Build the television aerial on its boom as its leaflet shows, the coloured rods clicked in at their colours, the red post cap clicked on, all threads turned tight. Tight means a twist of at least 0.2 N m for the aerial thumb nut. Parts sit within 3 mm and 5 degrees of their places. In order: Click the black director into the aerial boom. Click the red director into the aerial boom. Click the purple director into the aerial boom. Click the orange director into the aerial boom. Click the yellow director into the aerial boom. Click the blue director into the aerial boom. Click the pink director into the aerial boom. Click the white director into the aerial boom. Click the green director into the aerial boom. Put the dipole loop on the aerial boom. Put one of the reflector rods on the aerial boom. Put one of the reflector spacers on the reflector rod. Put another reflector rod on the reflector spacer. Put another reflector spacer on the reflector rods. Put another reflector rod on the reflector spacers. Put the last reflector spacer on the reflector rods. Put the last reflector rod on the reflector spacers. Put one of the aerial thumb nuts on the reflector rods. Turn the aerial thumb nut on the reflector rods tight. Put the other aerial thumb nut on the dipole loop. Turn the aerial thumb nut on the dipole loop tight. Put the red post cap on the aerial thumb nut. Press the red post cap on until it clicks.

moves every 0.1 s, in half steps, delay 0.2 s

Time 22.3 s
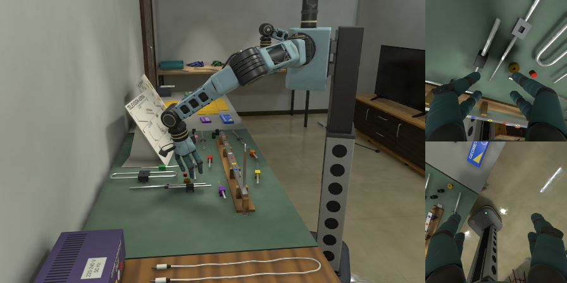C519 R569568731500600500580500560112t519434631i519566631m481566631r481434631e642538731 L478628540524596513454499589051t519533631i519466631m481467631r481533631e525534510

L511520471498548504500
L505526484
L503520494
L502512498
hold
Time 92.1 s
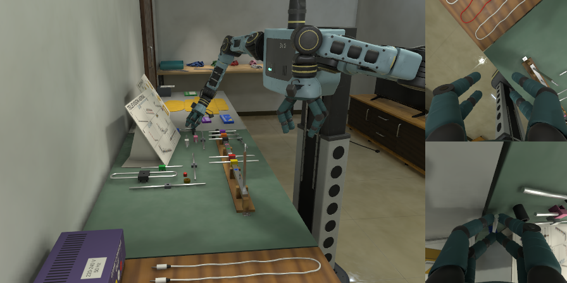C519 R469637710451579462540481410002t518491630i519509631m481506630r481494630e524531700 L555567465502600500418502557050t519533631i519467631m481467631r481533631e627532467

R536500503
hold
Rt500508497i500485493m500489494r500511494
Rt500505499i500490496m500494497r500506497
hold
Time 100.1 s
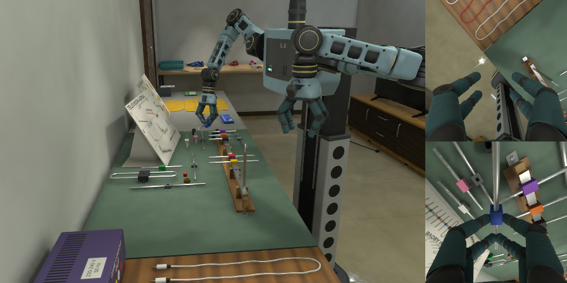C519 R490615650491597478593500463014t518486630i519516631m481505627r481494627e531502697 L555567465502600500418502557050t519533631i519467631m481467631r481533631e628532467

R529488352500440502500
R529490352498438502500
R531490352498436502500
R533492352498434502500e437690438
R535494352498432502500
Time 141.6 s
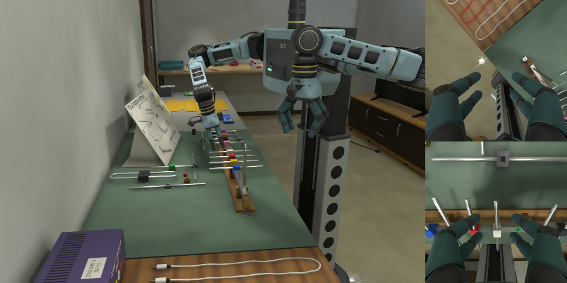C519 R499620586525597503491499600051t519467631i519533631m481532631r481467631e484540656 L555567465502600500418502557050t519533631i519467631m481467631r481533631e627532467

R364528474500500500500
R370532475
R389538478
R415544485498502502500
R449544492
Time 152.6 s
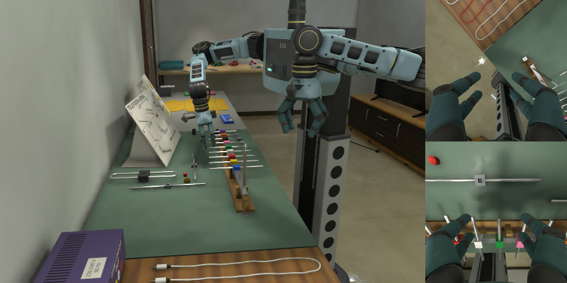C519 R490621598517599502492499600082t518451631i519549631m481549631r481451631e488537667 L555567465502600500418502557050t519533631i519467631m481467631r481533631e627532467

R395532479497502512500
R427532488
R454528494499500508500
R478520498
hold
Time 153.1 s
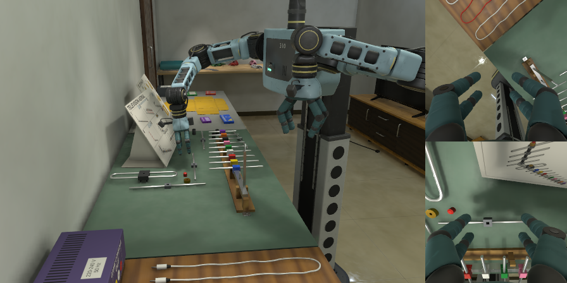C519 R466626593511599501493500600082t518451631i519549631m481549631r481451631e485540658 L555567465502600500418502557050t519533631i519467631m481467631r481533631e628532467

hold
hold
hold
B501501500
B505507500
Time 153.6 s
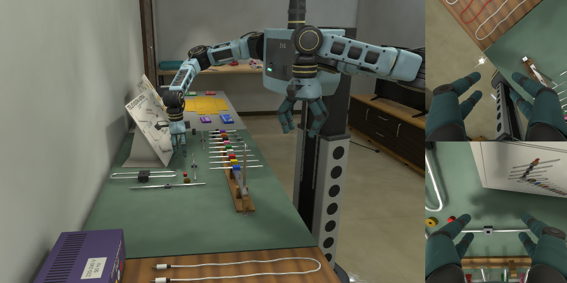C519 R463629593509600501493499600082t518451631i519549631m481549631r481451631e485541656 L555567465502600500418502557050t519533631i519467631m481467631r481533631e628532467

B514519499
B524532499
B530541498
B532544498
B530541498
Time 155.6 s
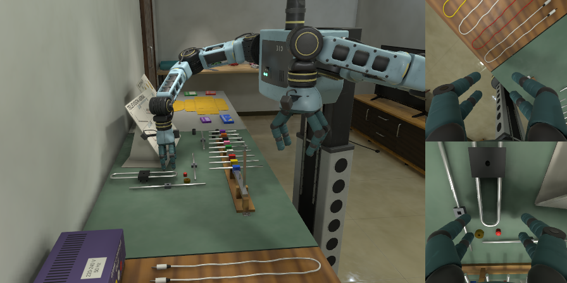C519 R455629562508600501494500600082t518451631i519549631m481549631r481451631e477541626 L546567434502600500418502557050t519533631i519467631m481467631r481533631e618532436

R498490502
R490482501500500502500
R466478495500500504500
R441480489499502506500
R409488482499502510500
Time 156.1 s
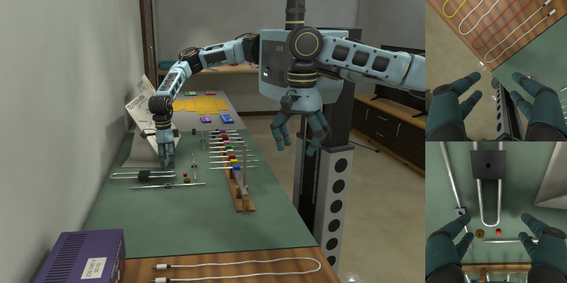C519 R454627562508600501494500600082t518451631i519549631m481549631r481451631e477541626 L546567434502600500418502557050t519533631i519467631m481467631r481533631e618532436

R391500479497502512500
R395516479497502512500
R413530485
R445536491499500508500
R472534496
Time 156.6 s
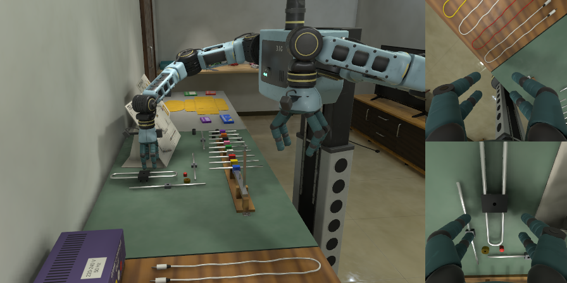C519 R436627558503600500495500600082t518451631i519549631m481549631r481451631e475541618 L546567434502600500418502557050t519533631i519467631m481467631r481533631e618532436

R490524499
hold
hold
R502502502
hold
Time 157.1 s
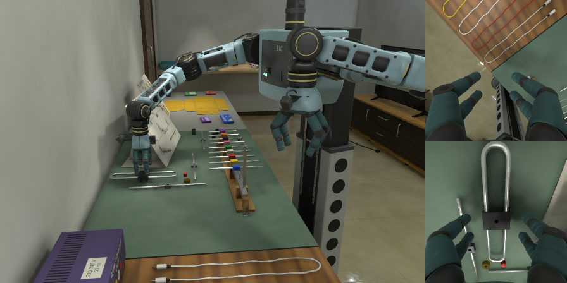C519 R431632557500600500495500600082t518451631i519549631m481549631r481451631e475545612 L546567434502600500418502557050t519533631i519467631m481467631r481533631e619532436

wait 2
R502512502t500506500i500495500m500494500r500505500
R502526502t500512500i500489500m500488500r500511500
R500536502t500512500i500489500m500488500r500511500
R500538504500502500500t500512500i500489500m500488500r500511500
R500528502t500505500i500490500m500495500r500505500
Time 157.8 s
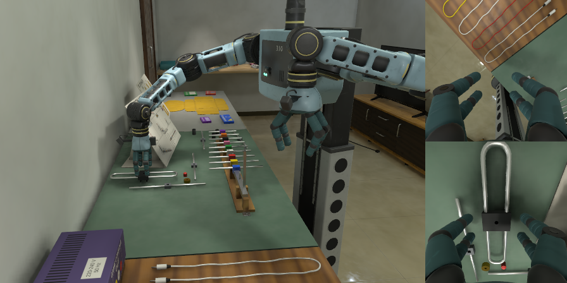C519 R431634557500600500495500600072t518457631i519545631m481544631r481455631e475546611 L546567434502600500418502557050t519533631i519467631m481467631r481533631e618532436

R502516502t500505500i500495500m500495500r500505500
Rt500501500i500500499m500499500r500501500
Rt500507499i500491499m500490499r500510499
Rt500513497i500480496m500480496r500520496
Rt500518496i500473493m500474493r500526493
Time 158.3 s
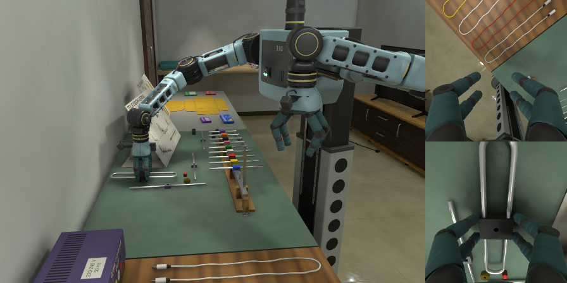C519 R431639557500600500496500600054t518466631i519536631m481535631r481464631e475549609 L546567434502600500418502557050t519533631i519467631m481467631r481533631e618532436

hold
Rt500516496
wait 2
R502488502
R506476501
R520456496
R543442488
R576434476500498500500
R605434467
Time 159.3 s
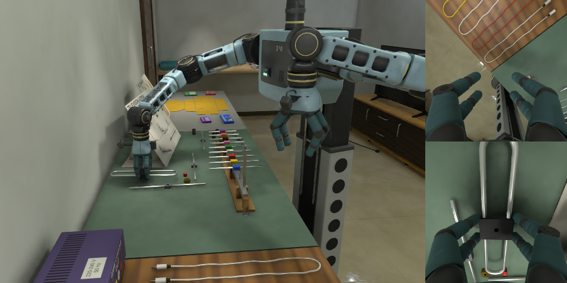C519 R432636557500600500496500600050t518468630i519534631m481533631r481467631e475547611 L545567434502600500418502557050t519533631i519467631m481467631r481533631e618532436

R626438461
R636444457500498498500e497470516
R642450456e496476502
R644454456e495482490
R646458454e494488477
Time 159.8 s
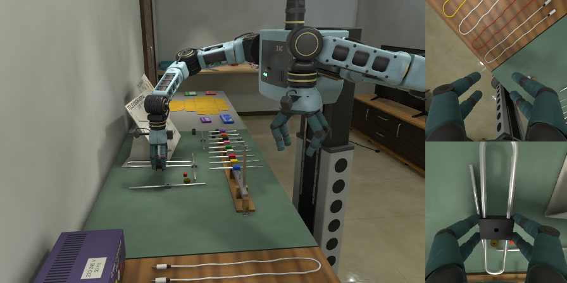C519 R450624551499600500495500600050t518468630i519534631m481533631r481467631e474540618 L546567434502600500418502557050t519533631i519467631m481467631r481533631e618532436

R646460454500498498500
R647462452
R647464452
R649464453
R648468455498498498500
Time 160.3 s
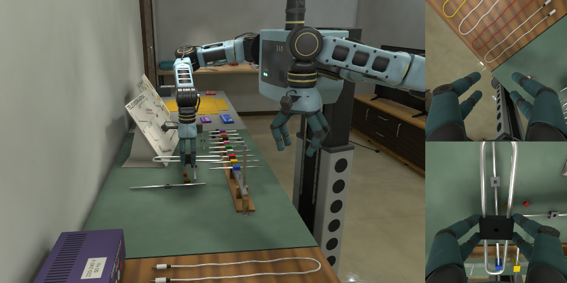C519 R478616541499600500494500600050t518468630i519534631m481533631r481467631e473538614 L546567434502600500418502557050t519533631i519467631m481467631r481533631e618532436

R648474455
R644482456
R630496461500498498500
R607512467
R570526480
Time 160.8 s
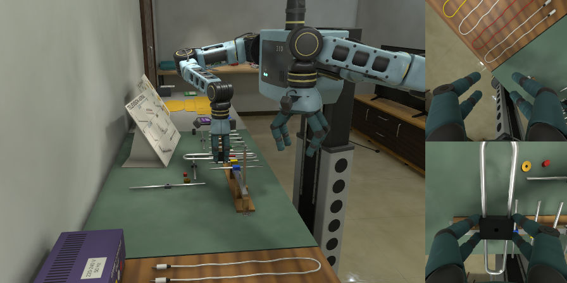C519 R506610531499600500493500600050t518468630i519534631m481533631r481467631e473539598 L546567434502600500418502557050t519533631i519467631m481467631r481533631e618532436

R539530489
R516522497
hold
R502504502
hold
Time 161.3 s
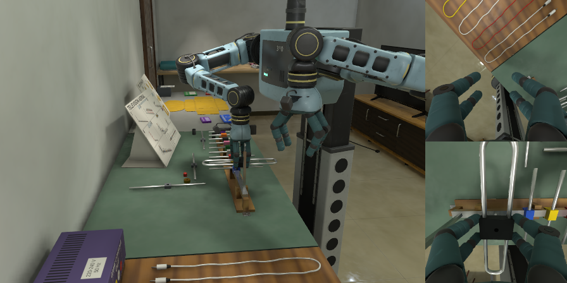C519 R520614526500600500492500600050t518468630i519534631m481533631r481467631e476544587 L546567434502600500418502557050t519533631i519467631m481467631r481533631e618532436

hold
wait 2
R500500502500496500500
R498504500500492500500
R498508498500490500500
R498510500
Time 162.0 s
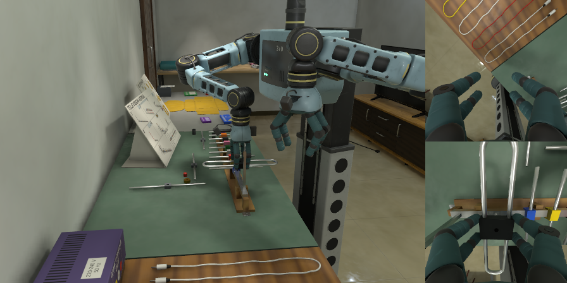C519 R520615526500600500492500600050t518468630i519534631m481533631r481467631e476545587 L546567434502600500418502557050t519533631i519467631m481467631r481533631e618532436

R500512500
R502512502
R502514502
R502514502
R500514502
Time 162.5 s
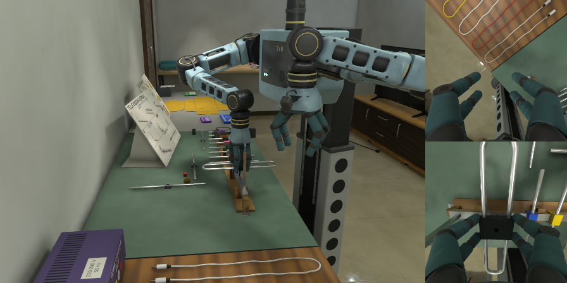C519 R520617526500600500487500599050t518468630i519534631m481533631r481467631e477545586 L546567434502600500418502557050t519533631i519467631m481467631r481533631e618532436

R500514502
R502514502
R502514502
R502514502
R500514504
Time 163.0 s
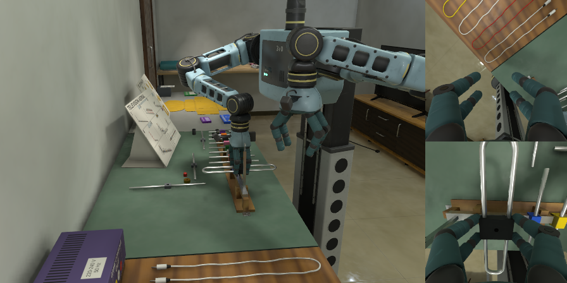C519 R520620525500600500488500599050t518468630i519534631m481533631r481467631e477547586 L546567434502600500418502557050t519533631i519467631m481467631r481533631e618532436

R500512504
R500512502
R502514502
R502514502
R502514502
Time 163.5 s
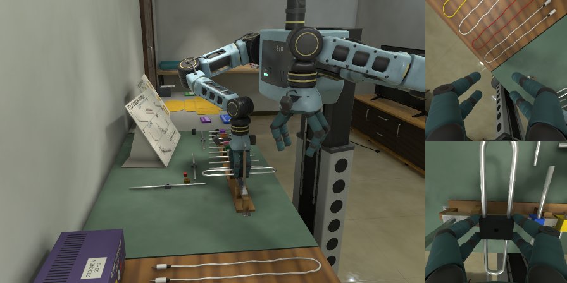C519 R520623526500600500488500599050t518468630i519534631m481533631r481467631e478548586 L546567434502600500418502557050t519533631i519467631m481467631r481533631e618532436

R502514502
R500514502
R500514502
R500512502
R500512502
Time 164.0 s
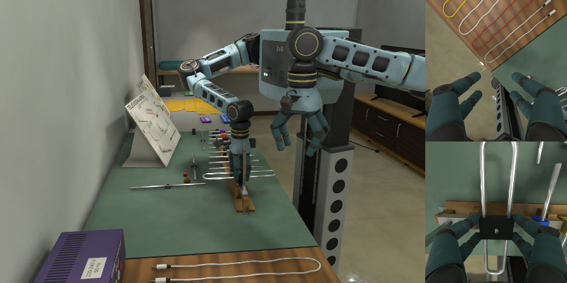C519 R520626526500600500488500599050t518468630i519534631m481533631r481467631e478549586 L546567434502600500418502557050t519533631i519467631m481467631r481533631e618532436

R500510502
hold
R500498502
hold
hold
hold
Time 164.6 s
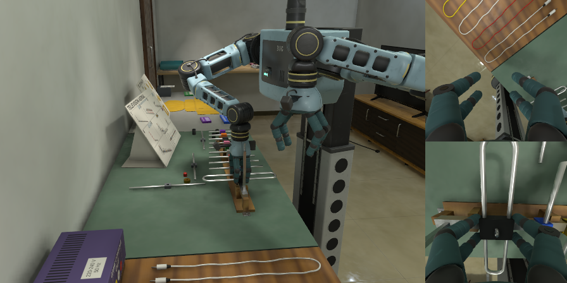C519 R520628525500600500488500599050t518468630i519534631m481533631r481467631e479550586 L546567434502600500418502557050t519533631i519467631m481467631r481533631e618532436

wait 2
R502500502t500510499i500483497m500483497r500516497
Rt500502500i500496500m500496500r500504500
Rt500499500i500502500m500502500r500499500
Rt500497500i500504500m500504500r500497500
Rt500493500i500506500m500506500r500494500
Rt500493500i500506500m500506500r500494500
Ri500502500m500504500r500496500
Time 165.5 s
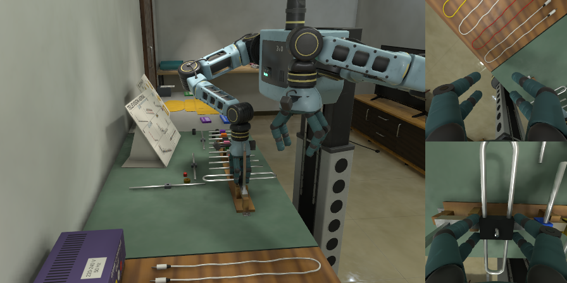C519 R520628525500600500488500599056t518465631i519537631m481536631r481464631e479550586 L546567434502600500418502557050t519533631i519467631m481467631r481533631e618532436

Rt500498500
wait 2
R500490504t500506500i500495500m500495500r500505500
R500480504498502500500
R497466506498508498500t500505500i500495500m500495500r500505500
R493458511501518492500t500501500i500499500m500499500r500501500
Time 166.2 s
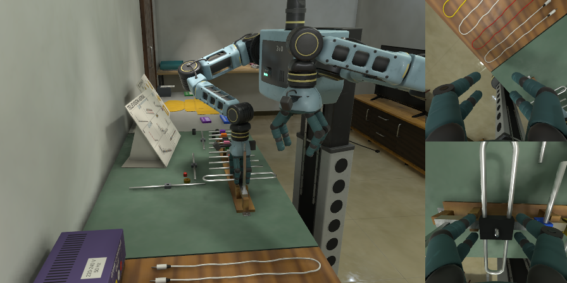C519 R520627526500600500487500599063t518460631i519540631m481540631r481460631e479550586 L546567434502600500418502557050t519533631i519467631m481467631r481533631e618532436

R478462528501536484500t500505500i500493499m500493499r500507499
R460472549500554476500t500502500i500497500m500497500r500503500
R438480573497570470500t500506500i500490499m500490499r500510499
R422486592493576467500t500499500i500500501m500500501r500500501
R413486605491578467500m500502500r500498500
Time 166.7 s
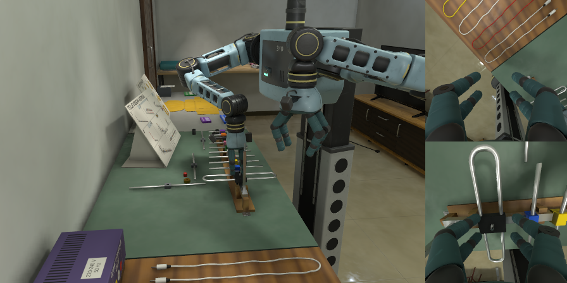C519 R517621529507600499503500600049t518467631i519533631m481533631r481467631e476548594 L546567434502600500418502557050t519533631i519467631m481467631r481533631e618532436

R408488613489576469500
R408488617484574471500i500502500m500502500r500498500
R410488619482574474500
R411490621480574476500
R413494623478574478500
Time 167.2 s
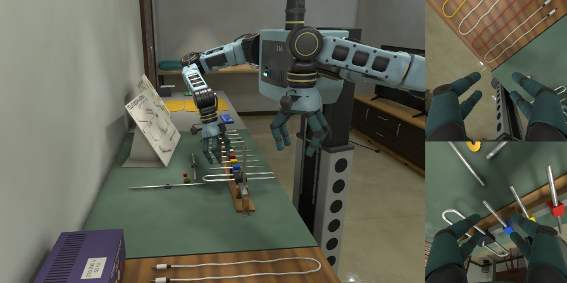C519 R501618548525596484552501585049t518467631i519532632m481533631r481467631e479545630 L546567434502600500418502557050t519533631i519467631m481467631r481533631e618532436

R419502624474576480500
R423510624471578481500
R436526615471578485500
R449542602471576489500
R467558577476562494500
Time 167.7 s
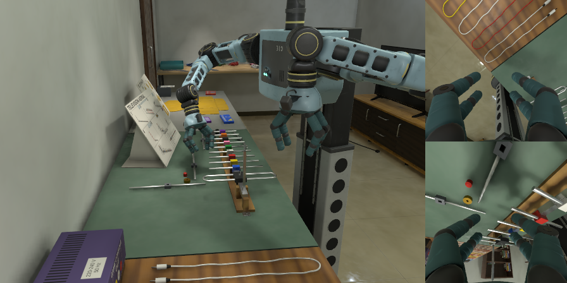C519 R485617571524586456587500549050t518467631i519533631m481533631r481467631e499537659 L546567434502600500418502557050t519533631i519467631m481467631r481533631e618532436

R481566555482548496500
R491560531490530499500
R497546516
R501528508
R502514502
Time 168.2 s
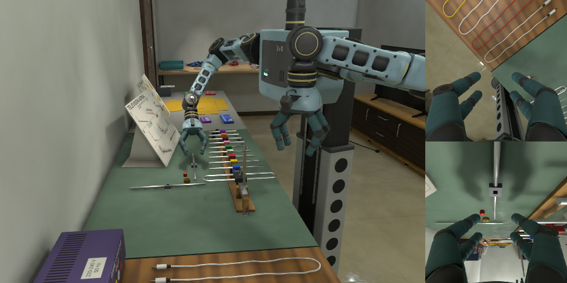C519 R478627585507576436599500511050t518467631i519533631m481533631r481467631e509534665 L546567434502600500418502557050t519533631i519467631m481467631r481533631e618532436

hold
hold
hold
hold
hold
hold
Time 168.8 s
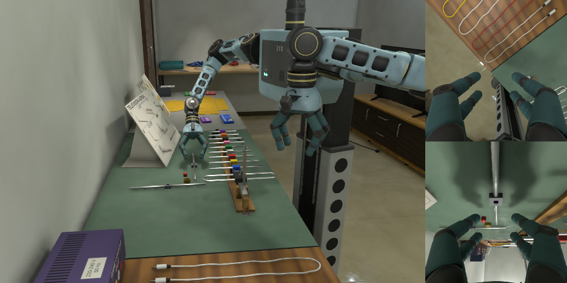C519 R478631585505576435600500508050t518467631i519533631m481533631r481467631e508536665 L546567434502600500418502557050t519533631i519467631m481467631r481533631e618532436

hold
R504498500
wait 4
R502518500t500512500i500488500m500488500r500512500
R502534500
R502548500t500512500i500488500m500488500r500512500
R500548500t500503500i500497499m500497499r500503499
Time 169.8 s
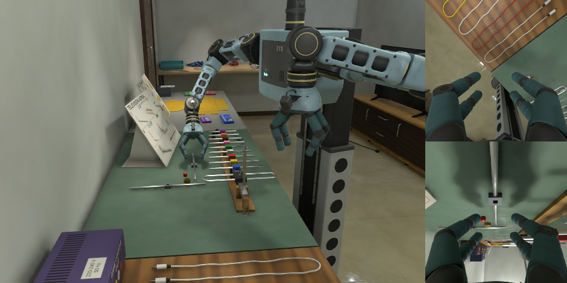C519 R478631585505576435600500508046t518469631i519531631m481531631r481469631e508536665 L546567434502600500418502557050t519533631i519467631m481467631r481533631e618532436

R502536500502500500500t500505499i500491498m500492498r500508498
R502520500t500504500i500495500m500495500r500505500
hold
Rt500499500i500500501m500499501r500501501
Rt500505498i500490496m500493497r500507497
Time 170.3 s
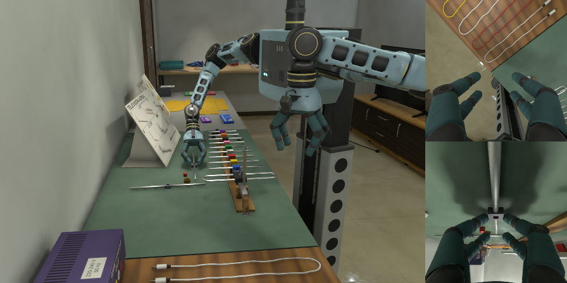C519 R478639585505576436600500508021t518481631i519518631m481518630r481482630e505540662 L545567434502600500418502557050t519533631i519467631m481467631r481533631e618532436

Rt500512496i500481492m500484493r500516493
Rt500516494i500476489m500479490r500520490
Rt500512496i500481492m500488495r500512495
Rt500514495i500478491m500492496r500508496
Rm500492496r500509496
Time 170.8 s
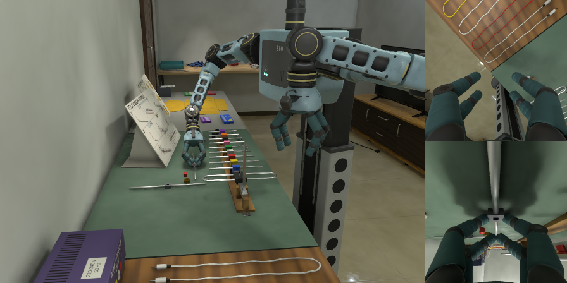C519 R478639585505577436600500508018t518482630i519517631m481506626r481494626e505540662 L546567434502600500418502557050t519533631i519467631m481467631r481533631e618532436

Ri500478490m500491496
hold
Rt500517493i500473487m500487493r500513493
R502490502t500521491i500468483m500481489r500519489
R502478500t500522490i500466481m500480488r500520488
R504454496500496500500
R507432491500492500500t500522490r500520488
R514408475500480500500
R524392458498468500500
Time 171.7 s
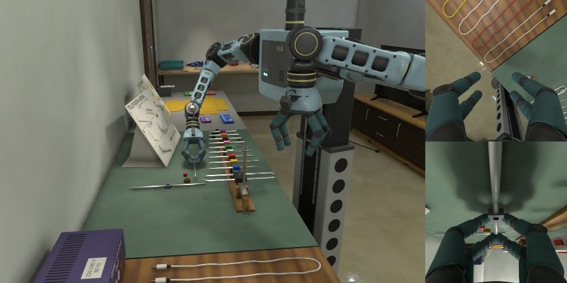C519 R478635585506577436600500509017t518483630i519517631m481505627r481495626e506539663 L545567434502600500418502557050t519533631i519467631m481467631r481533631e618532436

R535386439498458500500
R545390426500450500500
R552398414500446500500
R556406404500446500500e443508463
R559414399500446500500
